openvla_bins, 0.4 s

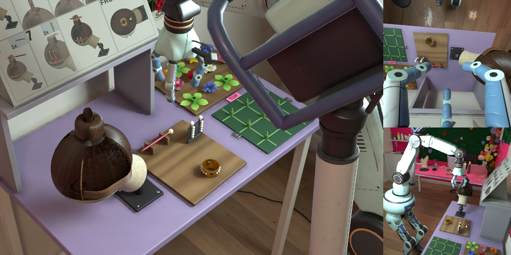R -35 -94 1313, -6 74 67, -95 17 -28, 70, tips 0 -43 146, 37 21 146, -37 21 147. Base. Camera 1158, 5 -73 -68

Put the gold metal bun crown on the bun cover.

163 160 187 131 91 93 127 128 128 128 128 128 128 128 128 128 128 128 128
